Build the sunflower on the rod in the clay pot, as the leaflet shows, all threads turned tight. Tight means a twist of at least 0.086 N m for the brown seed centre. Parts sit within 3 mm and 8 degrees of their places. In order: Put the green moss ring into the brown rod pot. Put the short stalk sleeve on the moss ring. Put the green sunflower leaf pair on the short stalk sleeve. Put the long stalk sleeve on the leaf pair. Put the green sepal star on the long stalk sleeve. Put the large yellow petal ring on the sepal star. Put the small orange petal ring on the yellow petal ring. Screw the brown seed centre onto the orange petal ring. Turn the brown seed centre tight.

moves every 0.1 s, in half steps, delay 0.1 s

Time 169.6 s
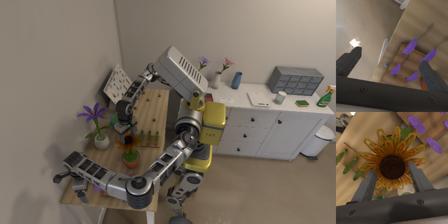C541 R453693416500600500439500421060e483628481 L416708351500600500484500599110e482648321

R526460547502496500500
R534462572502496501500
R534468590
R532482597500500500500
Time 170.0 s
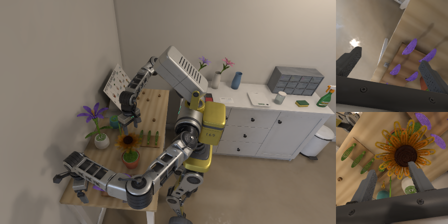C541 R457685425499600501440500420060e486622491 L416708351500600500484500599110e482648321

R530496596500502498500
R523504579499504496500
R516506556499504496500
R510506531
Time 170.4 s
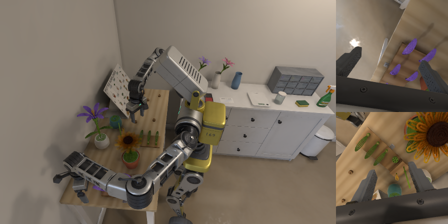C541 R464682444499600500439499421060e491619511 L416708351500600500484500599110e482648321

hold
hold
hold
hold
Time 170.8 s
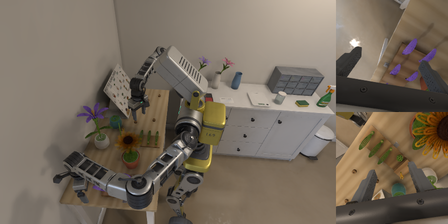C541 R465683448500600500439500421060e492619515 L416708351500600500484500599110e482648321

hold
hold
hold
hold
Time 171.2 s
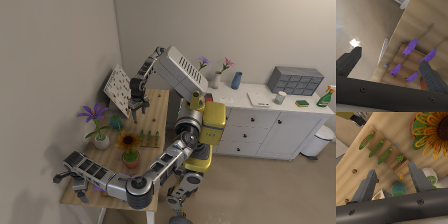C541 R465683448500600500439500421060e492619514 L416708351500600500484500599110e482648321

hold
hold
hold
hold
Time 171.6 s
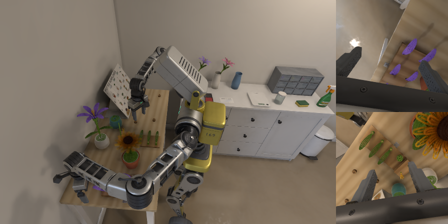C541 R465683448500600500439500421060e492619514 L416708351500600500484500599110e482648321

done
